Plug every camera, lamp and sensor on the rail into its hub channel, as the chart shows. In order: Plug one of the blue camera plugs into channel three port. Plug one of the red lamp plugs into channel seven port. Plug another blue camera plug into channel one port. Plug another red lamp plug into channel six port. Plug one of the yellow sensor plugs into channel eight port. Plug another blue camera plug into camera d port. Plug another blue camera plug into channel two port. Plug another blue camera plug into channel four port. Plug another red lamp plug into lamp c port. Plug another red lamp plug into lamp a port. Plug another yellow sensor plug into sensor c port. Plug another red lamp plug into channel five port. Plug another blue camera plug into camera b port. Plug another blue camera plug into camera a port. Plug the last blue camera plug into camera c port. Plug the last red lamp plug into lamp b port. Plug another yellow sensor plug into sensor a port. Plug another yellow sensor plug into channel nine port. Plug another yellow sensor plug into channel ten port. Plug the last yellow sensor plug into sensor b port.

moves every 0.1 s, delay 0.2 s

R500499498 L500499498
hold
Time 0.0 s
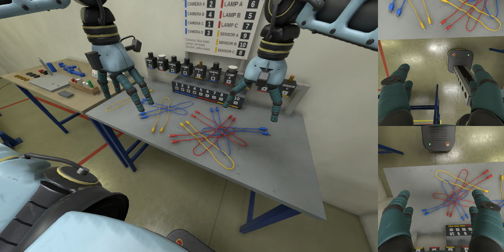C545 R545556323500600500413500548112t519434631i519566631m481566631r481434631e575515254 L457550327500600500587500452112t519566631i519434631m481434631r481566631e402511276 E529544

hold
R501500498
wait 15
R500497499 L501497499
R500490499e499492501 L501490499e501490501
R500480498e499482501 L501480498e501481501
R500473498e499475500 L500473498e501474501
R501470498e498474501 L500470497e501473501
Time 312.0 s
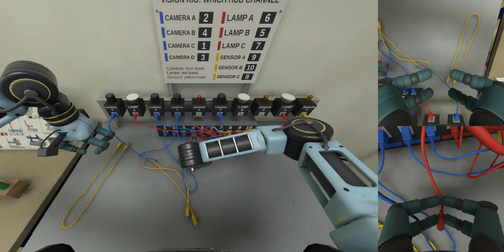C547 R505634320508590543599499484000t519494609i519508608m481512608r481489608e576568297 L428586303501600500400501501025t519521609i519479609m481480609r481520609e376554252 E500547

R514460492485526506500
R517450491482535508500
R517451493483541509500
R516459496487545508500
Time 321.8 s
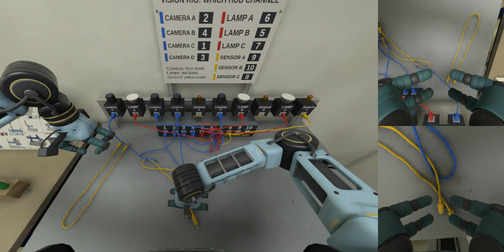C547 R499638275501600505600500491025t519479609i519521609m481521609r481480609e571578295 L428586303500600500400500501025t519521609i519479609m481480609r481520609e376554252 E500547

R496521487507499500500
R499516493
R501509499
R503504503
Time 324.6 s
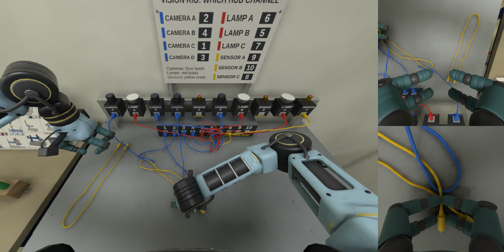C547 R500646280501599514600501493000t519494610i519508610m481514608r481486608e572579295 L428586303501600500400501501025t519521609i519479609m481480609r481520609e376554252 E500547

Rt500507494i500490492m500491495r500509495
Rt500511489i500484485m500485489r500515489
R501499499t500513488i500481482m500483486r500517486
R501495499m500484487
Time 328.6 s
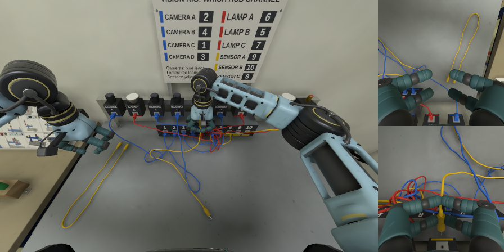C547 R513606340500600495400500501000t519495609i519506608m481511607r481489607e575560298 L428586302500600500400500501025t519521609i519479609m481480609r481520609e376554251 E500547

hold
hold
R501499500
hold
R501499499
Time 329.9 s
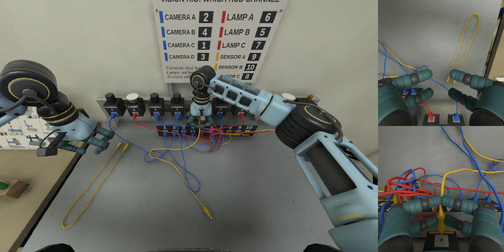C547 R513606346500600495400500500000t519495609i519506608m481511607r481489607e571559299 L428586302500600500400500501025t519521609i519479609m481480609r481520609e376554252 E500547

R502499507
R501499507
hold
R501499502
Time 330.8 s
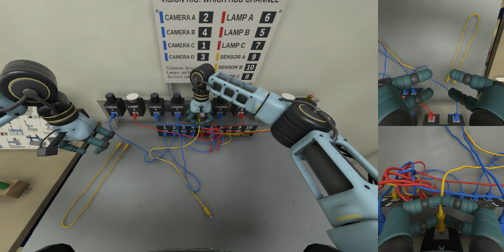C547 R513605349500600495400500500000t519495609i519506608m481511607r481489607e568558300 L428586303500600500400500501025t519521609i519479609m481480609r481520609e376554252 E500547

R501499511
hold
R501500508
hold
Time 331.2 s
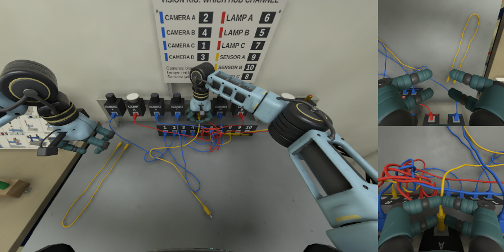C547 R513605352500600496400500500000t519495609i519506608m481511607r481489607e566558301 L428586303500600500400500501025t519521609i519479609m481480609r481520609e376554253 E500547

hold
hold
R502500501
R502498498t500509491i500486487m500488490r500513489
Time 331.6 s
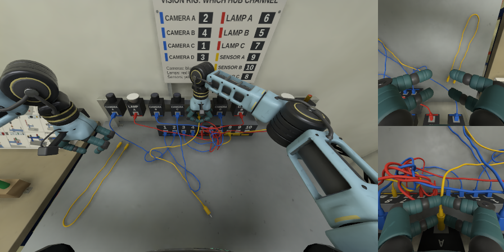C547 R512605353500600496400500500000t519495609i519506608m481511607r481489607e565558302 L428586303500600500400500501025t519521609i519479609m481480609r481520609e376554253 E500547

R502489493501500501500t500498497i500499495m500497497r500504497
R502477486502497501500t500487500i500511500m500507501r500494501
R505470468503485501500i500515501m500509502r500491502
R508472450503471501500t500487502
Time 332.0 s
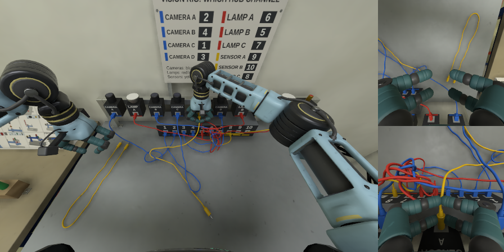C547 R513602350500600497400500499000t519491607i519508607m481511606r481489606e569556299 L428586303501600500400501501025t519521609i519479609m481480609r481520609e376554251 E500547

R511481439502461500500t500494501
R512492438500456500500e536495490
R511500442499454500500i500501500r500499500e532494488
R509504447498453499500
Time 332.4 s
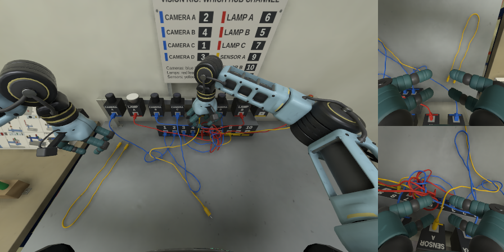C547 R515594332500600502409500459025t519479609i519521609m481520609r481480609e582555297 L428586303501600500400501501025t519521609i519479609m481480609r481520609e375554252 E500547

R506508456498452499500
R504510465498452499500
R502513471499452500500
R501514474499453500500
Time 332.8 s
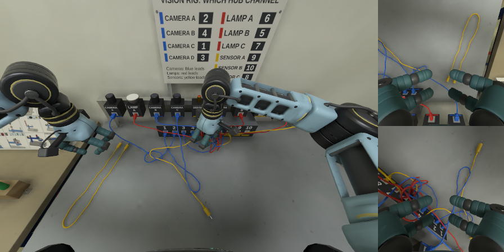C547 R517597316500600501447501415025t519479609i519521609m481521609r481479609e590555294 L428586303501600500400501501025t519521609i519479609m481480609r481520609e375554252 E500547

R501514476499453500500
R501514476499454499500
R501514476499454500500
R501514476500454500500
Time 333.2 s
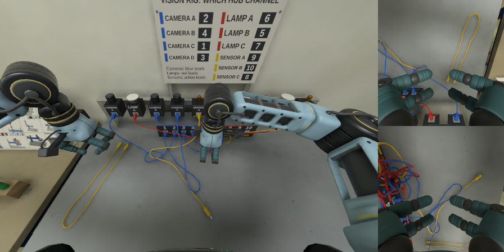C547 R517602307500600501503501400025t519479609i519521609m481521609r481479609e592558292 L428586303501600500400501501025t519521609i519479609m481480609r481520609e375554252 E500547

R501514477500453500500
R501514477500453500500
R501514477499453500500
R501514477500454500500
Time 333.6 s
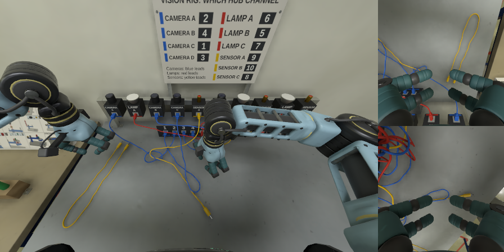C547 R517608299500600501557501418025t519479609i519521609m481521609r481479609e593561292 L428586303501600500400501501025t519521609i519479609m481480609r481520609e375554252 E500547

R501514477500454500500
R501514476500454500500
R500514476500453500500
R500515476500453500500
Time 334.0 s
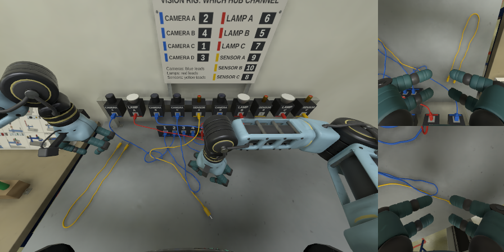C547 R517613291500600501593500462025t519479609i519521609m481521609r481479609e594563291 L428586303500600500400500501025t519521609i519479609m481480609r481520609e375554252 E500547

R498521476499453500500e498506501
R497529475499454500500e494508502
R494536475500457500500
R493538477500461500500
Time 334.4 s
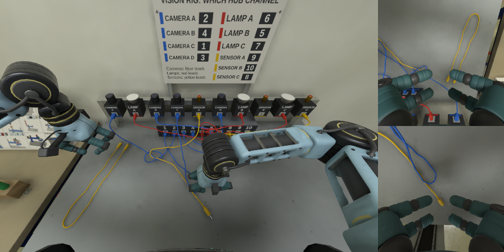C547 R517620283500600500598500520025t519479609i519521609m481521609r481479609e592566291 L428586303500600500400500501025t519521609i519479609m481480609r481520609e375554252 E500547

R494531482500470500500
R496521487500480501500
R498511493500490501500
R500505496500495501500
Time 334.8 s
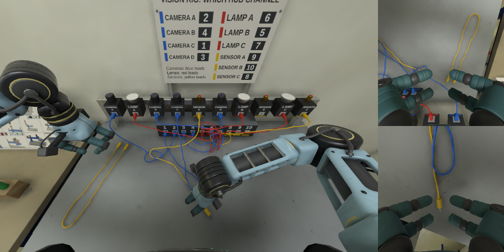C547 R514632276500600500582500557025t519479609i519521609m481521609r481479609e588570292 L428586303500600500400500501025t519521609i519479609m481480609r481520609e376554252 E500547

hold
hold
hold
R501506499500501500500
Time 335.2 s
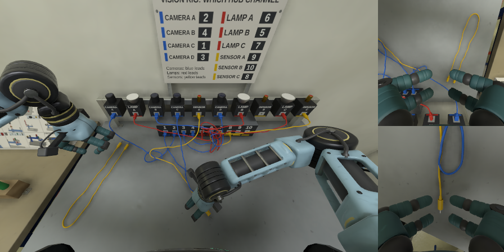C547 R514633276500600500580500560025t519479609i519521609m481521609r481479609e588571292 L428586303500600500400500501025t519521609i519479609m481480609r481520609e376554252 E500547

R500512498500502500500
R500514498500503500500
R500513499
R501514499
R501516499
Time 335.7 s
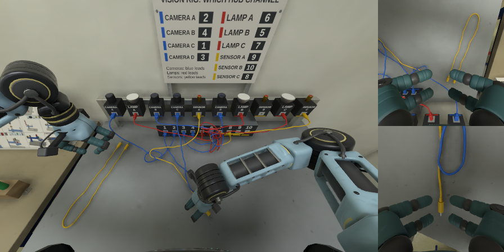C547 R514637275500600500581500558025t519479609i519521609m481521609r481479609e588573292 L428586303500600500400500501025t519521609i519479609m481480609r481520609e376554252 E500547

R501518499500500500500
R501519499
R501516499
R501513499
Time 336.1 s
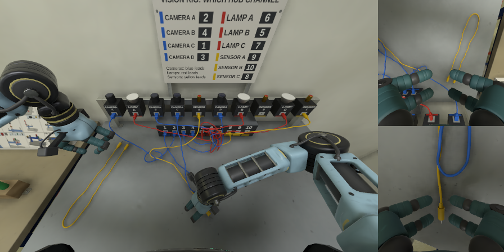C547 R514643276500600500581500558025t519479609i519521609m481521609r481479609e587576291 L428586303500600500400500501025t519521609i519479609m481480609r481520609e376554252 E500547

R501508499
hold
hold
hold
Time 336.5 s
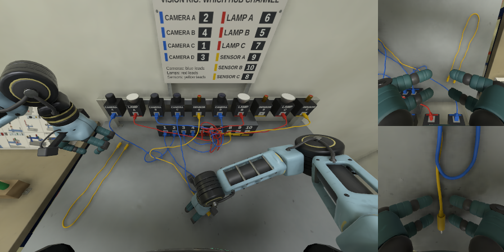C547 R514647276500600500581500558025t519480609i519521609m481521609r481480609e587577291 L428586303500600500400500501025t519521609i519479609m481480609r481520609e376554252 E500547

Rt500504501i500496501m500496501r500504501
hold
Rt500505500i500496500m500495500r500504500
Rt500505500i500495500m500495500r500505500
Rt500505500m500495500
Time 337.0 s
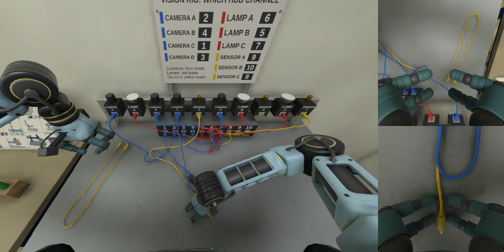C547 R514647276500600500581500558017t519484609i519517609m481517609r481483609e587577291 L428586303501600500400501501025t519521609i519479609m481480609r481520609e376554252 E500547

Rt500504501i500496501m500496501r500504501
Rt500504501i500496501m500501501r500499501
Rt500504501i500496501
Rt500505500i500495500
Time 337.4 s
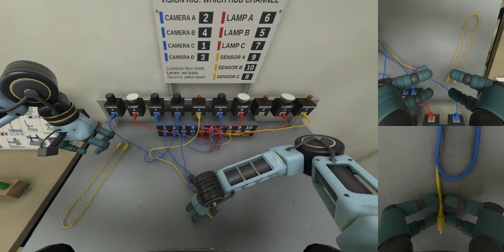C547 R514647276500600500581500558007t519490609i519513609m481513609r481486609e587577291 L428586303501600500400501501025t519521609i519479609m481480609r481520609e376554252 E500547

Rt500505501i500496501
Rt500505501i500495501
Rt500499500i500499500
Rt500504496i500492494m500492495r500508495
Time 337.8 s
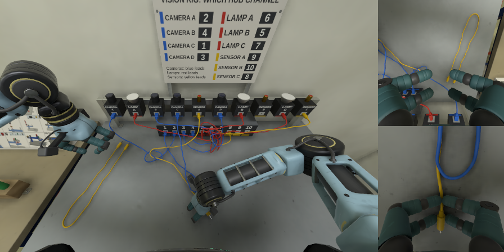C547 R514647276500600500581500558000t519494609i519510609m481515609r481485609e587577291 L428586303501600500400501501025t519521609i519479609m481480609r481520609e376554252 E500547

Rt500509492i500485488m500484489r500516489
Rt500513489i500481483m500481484r500519484
Rt500512490m500483486r500517486
R501499499i500484485m500483486
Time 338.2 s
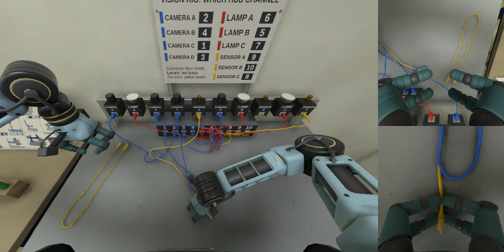C547 R514647276500600500581500558000t519496607i519507607m481512607r481488607e587577291 L428586303500600500400500501025t519521609i519479609m481480609r481520609e376554252 E500547

R501496499t500510491
R501490499
R501483499
R500480499
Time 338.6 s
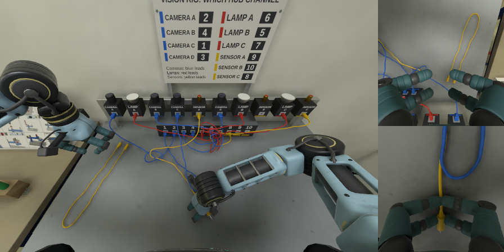C547 R514646275500600500581500558000t519496607i519506607m481511607r481488607e587577291 L428586303500600500400500501025t519521609i519479609m481480609r481520609e376554252 E500547

R501481499
R501486499
R501492499
hold
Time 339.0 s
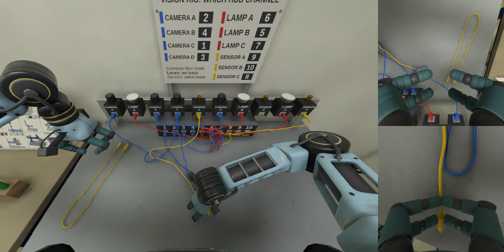C547 R514639275500600500581500558000t519496607i519506607m481511607r481488607e588574292 L428586303501600500400501501025t519521609i519479609m481480609r481520609e376554252 E500547

hold
hold
R505494502500508500500
R509487506500518500500
R515478511500530500500
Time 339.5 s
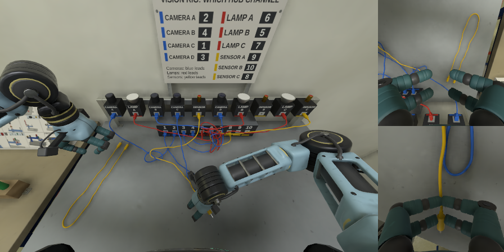C547 R514639275500600500582500558000t519496607i519506607m481511607r481488607e588573292 L428586303500600500400500501025t519521609i519479609m481480609r481520609e376554252 E500547

R520472514500538500500
R523469516500543500500
R523468516500545500500
R523470516500546500500
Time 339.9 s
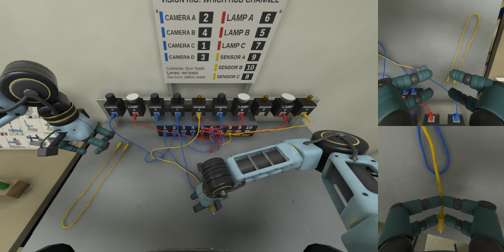C547 R519631280499600500597501524000t519496607i519506607m481511607r481489607e596570288 L428586303501600500400501501025t519521609i519479609m481480609r481520609e376554252 E500547

R523473516500546499500
R523480515500547499500e520487486
R523487514500546499500
R522493513500546499500
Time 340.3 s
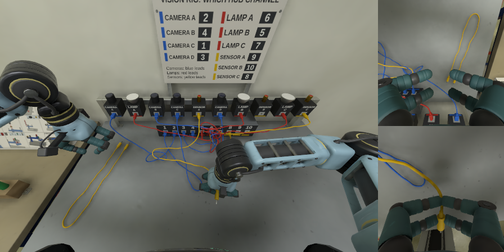C547 R527620286499600500595501468000t519496607i519506607m481511607r481489607e605566282 L428586303501600500400501501025t519521609i519479609m481480609r481520609e375554252 E500547

R522496513500546500500
R522497512500546500500
R522497512500546500500
R522497512500546499500
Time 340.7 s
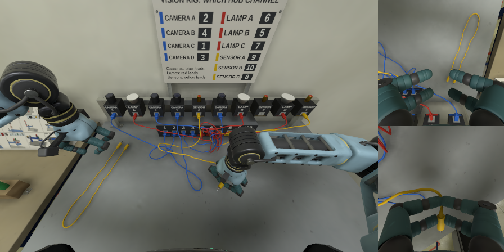C547 R535618291499600500562500421000t519496607i519506607m481511607r481489607e611564276 L428586303501600500400501501025t519521609i519479609m481480609r481520609e375554252 E500547

R522497513500545499500
R522498513500545499500
R523500514500546500500
R523504517499546500500
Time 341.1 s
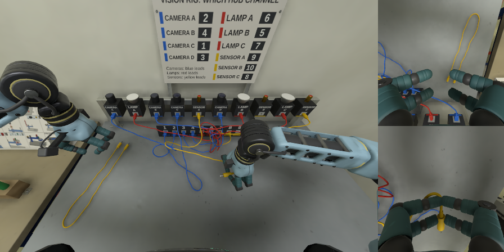C547 R543617296500600500509500400000t519496607i519506607m481511607r481489607e616563271 L428586303501600500400501501025t519521609i519479609m481480609r481520609e375554252 E500547

R524509520498546501500e509497487
R524513522498545502500
R524516524498545503500
R524517524499545503500t500510492
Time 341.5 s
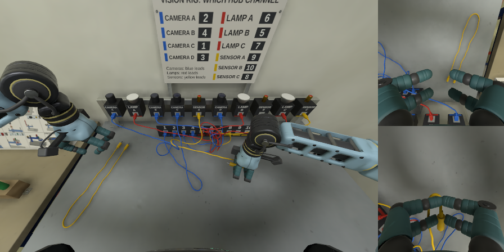C547 R551619302498600498454497411000t519496607i519506607m481511607r481489607e619563266 L428586303501600500400501501025t519521609i519479609m481480609r481520609e375554252 E500547

R525517525499546503500
R525517525500546504500
R524518527500544505500
R523521533500537508500
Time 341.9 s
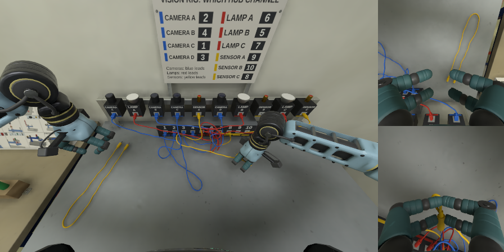C547 R559625311493600498414493450000t519496607i519506607m481511607r481489607e621564262 L428586303500600500400500501025t519521609i519479609m481480609r481520609e375554252 E500547

R522523538500528510500
R517519534500516509500
R510513525501507507500
R505507514
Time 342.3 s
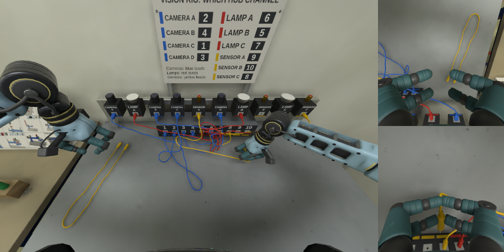C547 R567632324483599501402483491000t519496607i519506607m481511607r481489607e620566262 L428586303500600500400500501025t519521609i519479609m481480609r481520609e375554252 E500547

R502503506501500502500
hold
hold
hold
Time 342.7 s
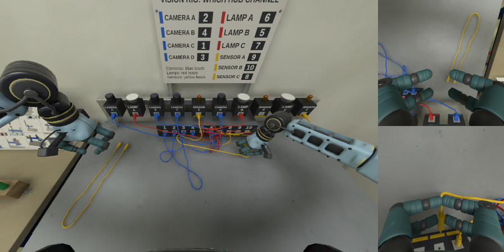C547 R569635329478598502402479495000t519496607i519506607m481511607r481489607e619567263 L428586303500600500400500501025t519521609i519479609m481480609r481520609e375554252 E500547

hold
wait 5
R500501503
R500502508
R500504514
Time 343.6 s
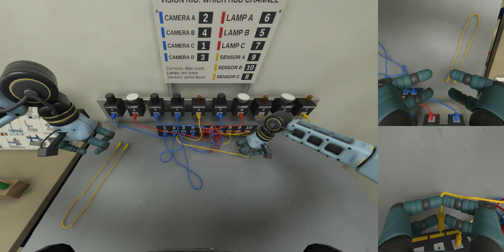C547 R568635329478598502402478495000t519496607i519506607m481511607r481489607e619567263 L428586303500600500400500501025t519521609i519479609m481480609r481520609e375554252 E500547

R500505518
R500505521e489503516
R500505522e488502517
R500503521501500500500
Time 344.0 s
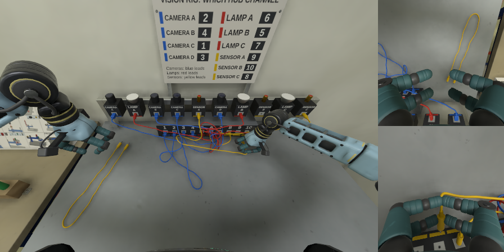C547 R568637334478598502403478495000t519496607i519506607m481511607r481489607e616569268 L428586303500600500400500501025t519521609i519479609m481480609r481520609e375554252 E500547

R500501519
R500500514
R500500509
hold
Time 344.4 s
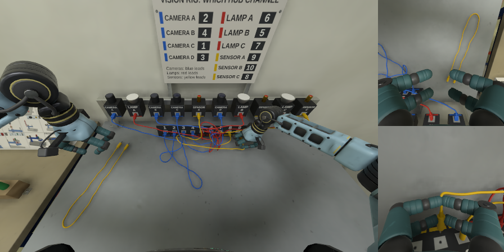C547 R568638342478598502403478494000t519496607i519506607m481511607r481489607e612570273 L428586303500600500400500501025t519521609i519479609m481480609r481520609e375554252 E500547

R501499502
hold
hold
hold
